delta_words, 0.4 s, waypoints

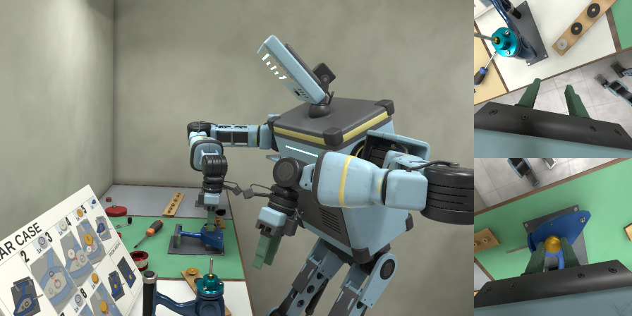R -56 468 1161, 0 100 -1, 1 -1 -100, 31. L 88 384 765, -25 96 -15, 49 26 83, 49. Base. Camera 540, 1 19 98, 100 -7 0

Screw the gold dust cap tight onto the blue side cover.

R near 1 tipaway 1 cw 54 tipright 1 close 31 L right 0 B500500500
